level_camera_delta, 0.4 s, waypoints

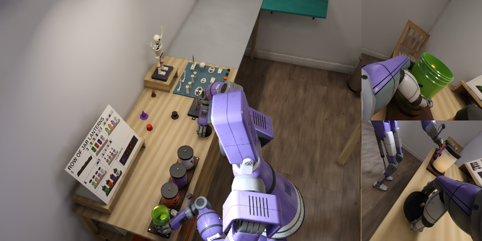R 65 1532 1197, 0 100 0, -35 0 -94, 82, tips 15 1 124, 21 98 125, 4 98 125, -13 91 121. L -184 1491 618, -87 37 32, 34 0 94, 72, tips 16 -4 124, 21 -90 125, 4 -92 125, -13 -93 121. Base. Camera 1552, -4 77 64, 100 6 0

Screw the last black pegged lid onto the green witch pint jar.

R493475485500492500485t500524500i500488502m500493501r501497500 L500500501500500500485t502464495i499520499m500512499r500507500 B500500500
